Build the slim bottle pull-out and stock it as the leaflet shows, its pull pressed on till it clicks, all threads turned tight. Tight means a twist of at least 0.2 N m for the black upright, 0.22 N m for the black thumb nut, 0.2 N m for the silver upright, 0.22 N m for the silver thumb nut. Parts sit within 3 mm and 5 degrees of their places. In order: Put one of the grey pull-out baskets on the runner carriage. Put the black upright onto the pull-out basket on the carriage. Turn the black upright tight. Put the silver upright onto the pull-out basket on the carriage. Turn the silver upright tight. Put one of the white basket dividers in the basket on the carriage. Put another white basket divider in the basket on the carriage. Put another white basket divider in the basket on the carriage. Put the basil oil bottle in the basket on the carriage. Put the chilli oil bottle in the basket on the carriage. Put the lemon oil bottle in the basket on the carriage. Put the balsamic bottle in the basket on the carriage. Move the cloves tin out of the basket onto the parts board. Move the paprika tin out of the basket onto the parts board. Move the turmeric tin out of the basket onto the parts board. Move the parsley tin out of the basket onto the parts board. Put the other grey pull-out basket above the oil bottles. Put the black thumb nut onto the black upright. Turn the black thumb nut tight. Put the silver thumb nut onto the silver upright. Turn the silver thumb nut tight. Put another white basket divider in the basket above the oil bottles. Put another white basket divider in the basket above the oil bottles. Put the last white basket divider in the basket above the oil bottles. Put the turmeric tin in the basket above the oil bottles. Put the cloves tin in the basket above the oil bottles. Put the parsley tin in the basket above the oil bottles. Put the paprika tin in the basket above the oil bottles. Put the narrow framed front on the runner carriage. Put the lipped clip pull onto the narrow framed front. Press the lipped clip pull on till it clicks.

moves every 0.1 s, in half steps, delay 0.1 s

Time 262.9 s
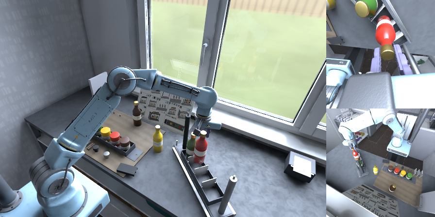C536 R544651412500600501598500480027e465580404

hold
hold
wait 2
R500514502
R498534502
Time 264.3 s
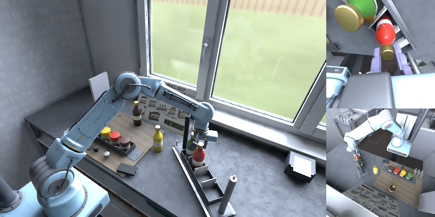C536 R544670412500600501598500480027e468587409

hold
hold
R500500500500500500512
hold
hold
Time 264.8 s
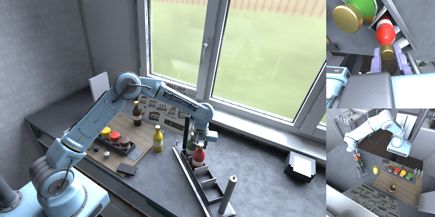C536 R544671412500600501598500480027e469588409

hold
R498492502
R496478502
R492458503
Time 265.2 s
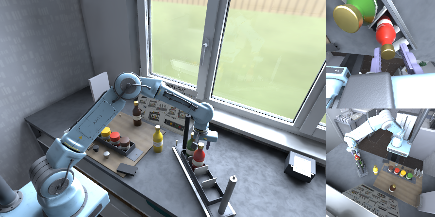C536 R544670412500600501598500480039e468587409

R487436507
R468442524500502500500
R438472549500504500500e442470525
R416502568498504500500e431478541
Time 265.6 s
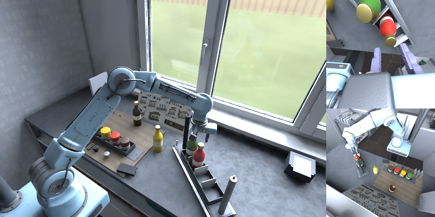C536 R540659415501600501598500479039e463581408

R410520573498504500500e431482541
R410524571500506502500e433488539
R412526571500506502500
R412526571500504500500
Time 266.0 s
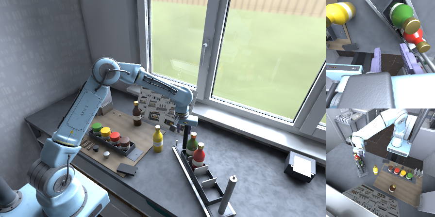C536 R521661430500600500597500476039e447577416

R412526569500504500500
R416524568500504500500e437504533
R423522564500504500500e441508531
R438518549500504500500e454506522
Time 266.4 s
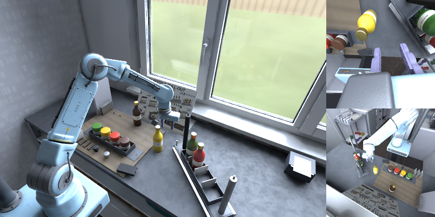C536 R502667446500600500596500472039e433576423

R455512535
R474508520500502502500
R489504509
R498502502500500500500
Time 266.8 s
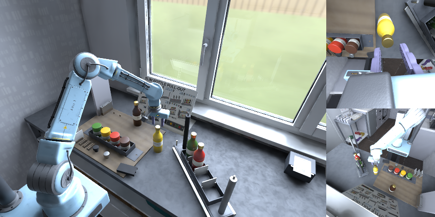C536 R491670454500600500595500470039e426577427

R500500500
hold
hold
hold
hold
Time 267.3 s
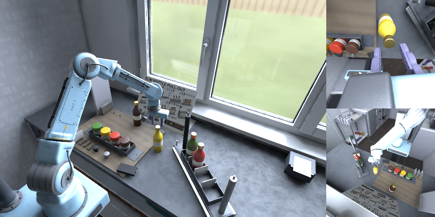C536 R491670454500600500595500470039e426578427

R500516500
R500534500
R502538498
R504528498
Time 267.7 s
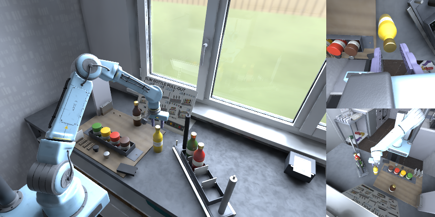C536 R491675454500600500595500470039e426579428

R506520496
R506514498
hold
hold
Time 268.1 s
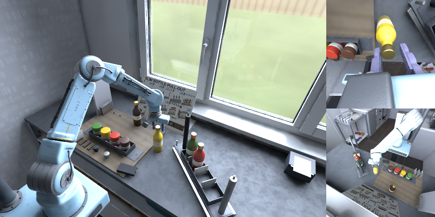C536 R492679454500600500595500470039e429582430

hold
R500500500500500500484
hold
hold
hold
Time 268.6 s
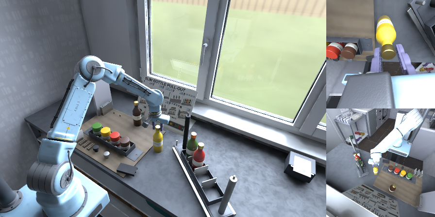C536 R492679454500600500595500470028e429582430

hold
hold
R500490500500500500493
R500472498500500500504
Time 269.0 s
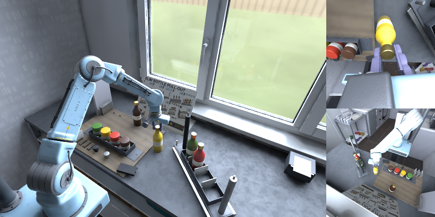C536 R492679454500600500595500470027e429582430

R503448488e485474481
R504424470e483460467
R509422443500498498500
R515434409500496498500
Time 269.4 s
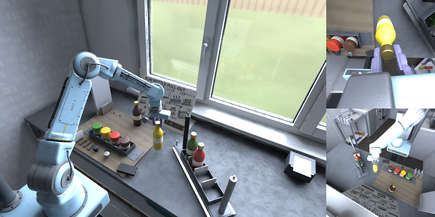C536 R493666449500600500595500470027e427576425

R527446390500496500500
R537448385500496500500
R551450390500496500500e531466442
R562450397500496500500e538480453
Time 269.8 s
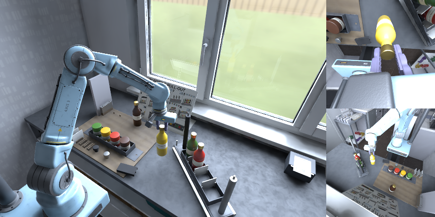C536 R500655425500600500596500473027e429565411

R576452408500496500500e548490458
R585452419500496498500e557502464
R598450430500496498500e566512473
R605450442500496498500e576524478
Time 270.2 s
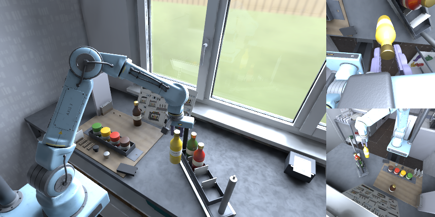C536 R517644405500600500597500476027e439562401

R612456453500496498500e586536481
R619466463500496498500e598550482
R604500474500496498500e591556487
R576548484
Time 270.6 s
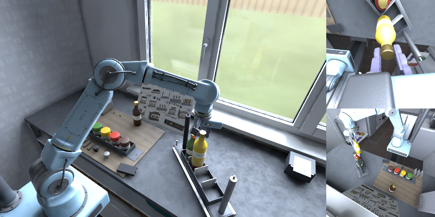C536 R542636395500600500598500479027e459570397

R543570495
R518562501
R504538502
R498516500
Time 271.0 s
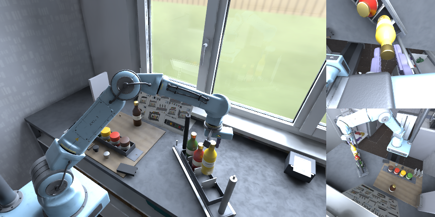C536 R551650394500600500598500480027e470580397

hold
hold
hold
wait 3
R498514500
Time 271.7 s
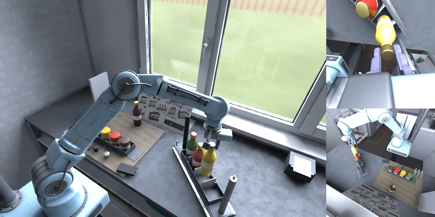C536 R550651394500600500598500480027e471581397

R496534502
R496554502
R498562500e513526517
R498558498
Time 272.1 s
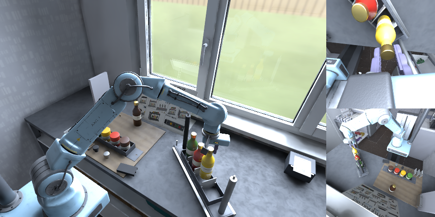C536 R550660394501600500598499480027e472583399

R500544502
R500528500
R500518500
hold
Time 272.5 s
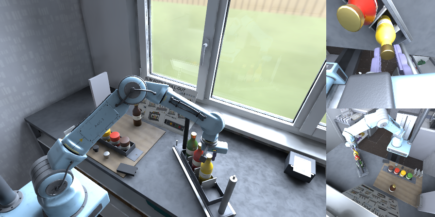C536 R550670394500600500598500480027e474587401

R498500500
hold
hold
R500500500500500500512
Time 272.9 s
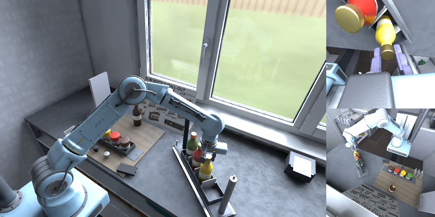C536 R550670394501600500598500480027e474588401

hold
hold
hold
R500498500
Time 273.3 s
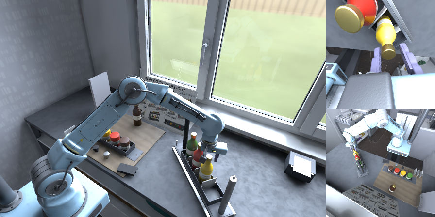C536 R550670394501600500598500480039e475588401

R498482500
R492462503
R483440517
R471430536500498500500
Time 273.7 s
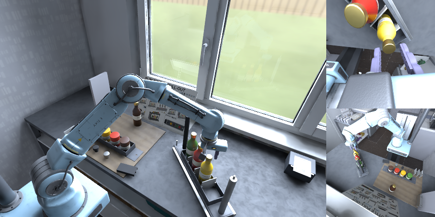C536 R549665395501600500598499480039e473586401

R449456562e446466528
R429488585500496500500e434474545
R420506600500494502500e432482549
R418510600
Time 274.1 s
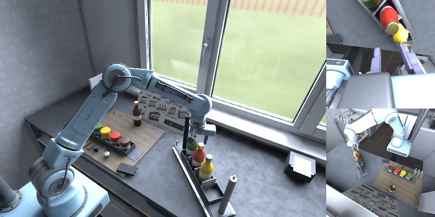C536 R536657410501600500598499482039e461578406

R420512596500496500500
R418510598500496500500
R420510596500496500500e437498541
R420512598500496500500
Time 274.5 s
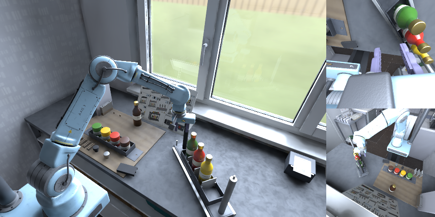C536 R518659432500600501599500485039e447575415

R418512600500496500500
R420510596500496502500
R420510598500496502500e445516538
R422510600500496500500e443520540
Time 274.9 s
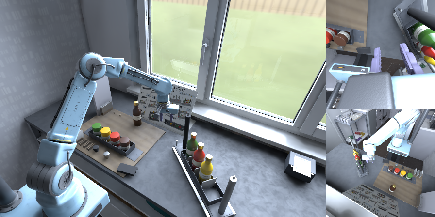C536 R502661451500600500599500488039e433576423

R422510598500496500500e447520534
R420510598500496500500e451524532
R420510596500496500500e453528532
R420512598500496500500e457532535
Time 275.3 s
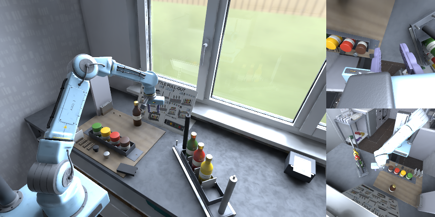C536 R484664472500600500600500491039e422581431

R422510598500496500500e461536533
R422510598502496500500e465542535
R424510592502496500500
R433510581
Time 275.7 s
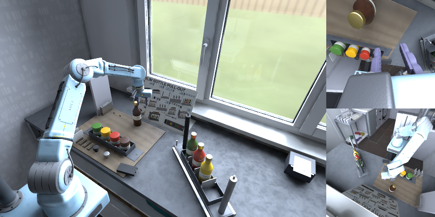C536 R466666494500600500600500494039e412589438

R451508562500498502500
R466504543
R484502521
hold
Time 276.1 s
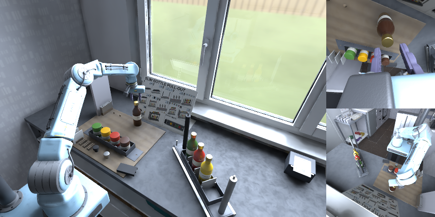C536 R454668509499600500600501496039e409596443

R500500500
hold
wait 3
R500516500
R500532500
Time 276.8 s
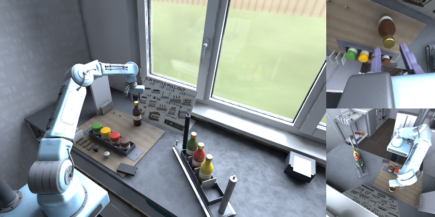C536 R454668509499600500600501496039e409597444

R502536500
R504528500
R506520500
R506514500
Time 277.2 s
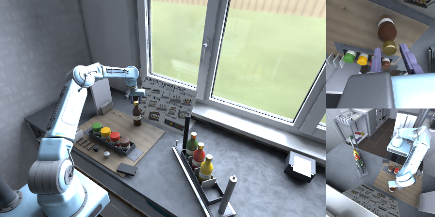C536 R454674509499600500600501496039e410600445

R504506500
hold
hold
R500500500500498498484
hold
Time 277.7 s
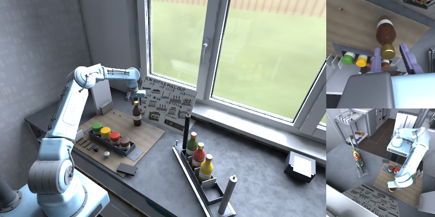C536 R455676509499600500600501496039e410601445

R500500500500500500500
hold
hold
hold
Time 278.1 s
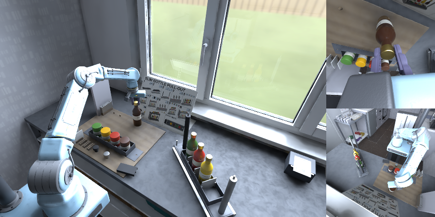C536 R455676509500600500600500496027e410601445

R500496500500500500493
R500482498500500500504e494494498
R505464492e495482490
R516448471e500462480
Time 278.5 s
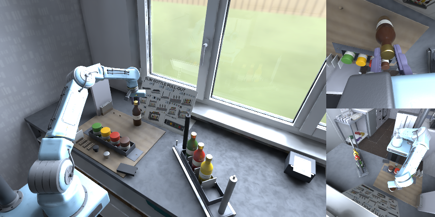C536 R455674509499600500600501496027e410600445

R531444444e503444468
R547458417500498500500e507438462
R558476400
R563484393500498500500
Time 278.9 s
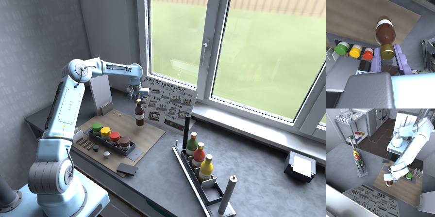C536 R463665495499600500600501497027e410590439

R563484391500496498500
R561484389
R561484393498498500500e531460458
R563484393e533466461
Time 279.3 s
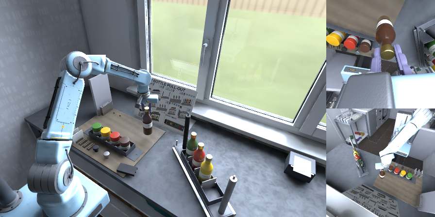C536 R478662471500600501600500499027e416577429

R563484393500498500500e538468457
R563484391e542468455
R563486391500498500500e544472455
R561486395500496500500e544478457
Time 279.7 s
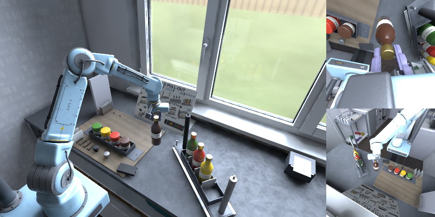C536 R490660450500600500600500500027e425570419

R561484395
R563484393500498498500
R563484393500498498500
R563484393e547494460
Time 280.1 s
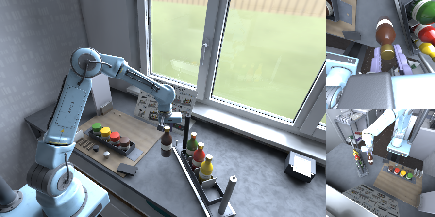C536 R506657423500600500600500502027e435566410

R563484393500498500500e549498464
R565486393
R563486393500498498500
R563484393500498498500
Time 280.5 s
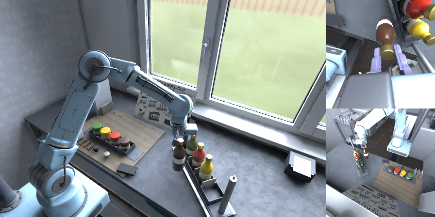C536 R520654399500600500600500504027e446565401

R565484395
R576488402500498500500e567526463
R587490419
R596492456498498498500
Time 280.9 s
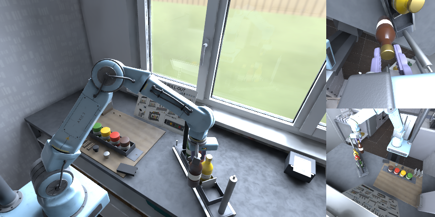C536 R534652379500600501600500505027e460568391

R597492488
R577496512500498498500
R553496514
R525496508
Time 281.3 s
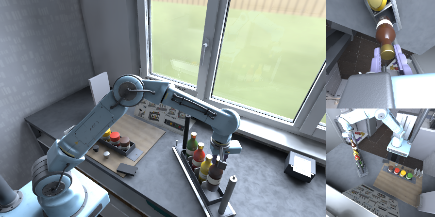C536 R555651374500600500600500507027e475579386

hold
hold
R498496502
hold
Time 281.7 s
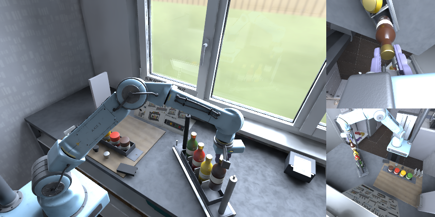C536 R557651375501600500600499507027e477581386

hold
hold
R500514502
R498534502
R498554502e511520515
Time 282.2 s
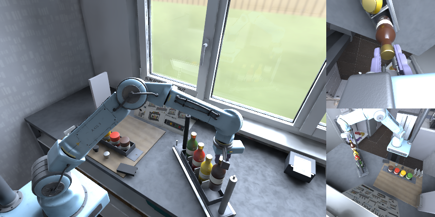C536 R556653375501600500600499507027e477581386

R498562500
R500558500
R500546498
R498530498
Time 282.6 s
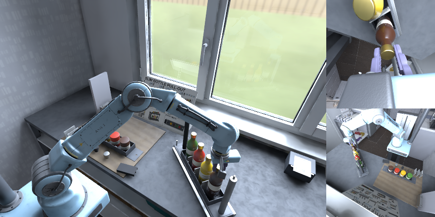C536 R557666376501600500600499507027e480586389

R498518500
hold
R500500500
hold
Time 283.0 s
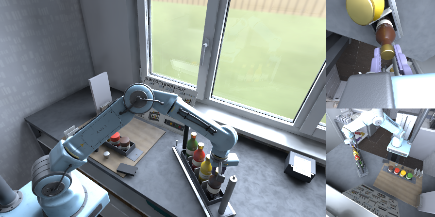C536 R556670375501600500600499507027e481588389

hold
R500500500500500500512
hold
hold
hold
